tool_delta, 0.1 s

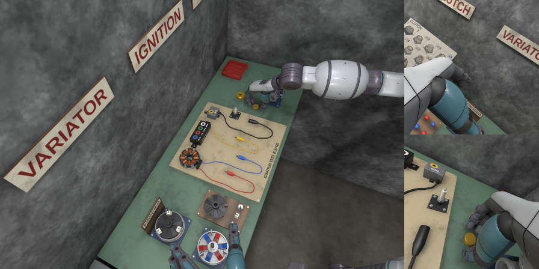R 199 897 808, -1 100 -1, -73 0 69, 39, tips 21 28 153, 34 87 155, 9 87 155. L -33 606 137, -31 47 83, 94 3 34, 119, tips 21 13 152, 30 -130 154, 6 -130 154. Base. Camera 921, -5 81 58, 100 7 0

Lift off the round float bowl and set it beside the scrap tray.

R500500499500500500503t500499500i500501500m500502500 B500500500
